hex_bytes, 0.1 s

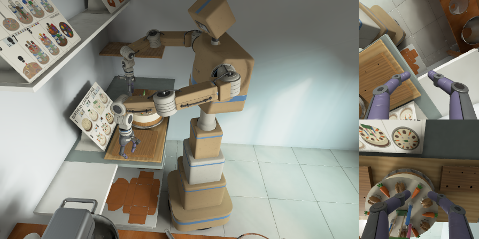R -325 869 1389, -1 100 0, 6 0 100, 33, tips 0 -25 146, 0 25 147. L -240 873 807, -1 100 0, -52 0 -85, 34, tips 0 26 146, 0 -26 147. Base. Camera 1893, 2 62 78, 100 -3 0

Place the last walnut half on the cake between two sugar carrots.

83F94D7B38157F67FFBC5800800800800800800800800800800800800BA2800800800800800800800800800
